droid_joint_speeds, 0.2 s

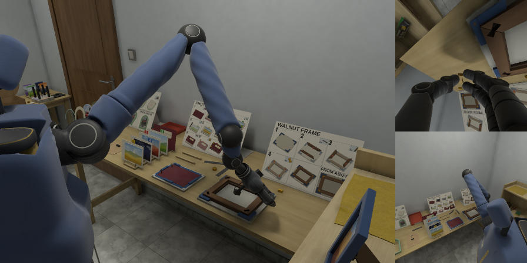R joints 138 44 91 131 36 -33 93, 30 -899 102, -4 -60 -80, 100 2 -7, 6, tips 0 -15 176, 15 13 178, -15 14 178. Torso joints 639. Base. Camera -906 -435 874, 90 -17 -41, -20 -98 -4

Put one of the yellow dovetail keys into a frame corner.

[0.10, -0.17, -0.01, -0.06, 0.06, 1.11, 0.42, 1.00, 0.000, 0.000, 0.000, 0.000, 0.000, 0.000, 0.000, 0.000, 0.000, 0.009, 0.000, 0.000, 0.00]
